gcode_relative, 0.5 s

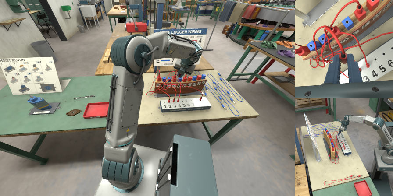R -137 -573 254, 8 -41 -91, -95 23 -19, 12. Base. Head -77 47. Camera -58 72 680, 15 -66 -73, -97 -22 0

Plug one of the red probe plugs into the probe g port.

G91 G1 X-85.3 Y-72.8 Z9.5 A-14.6 B10.2 C8.6 S0.5
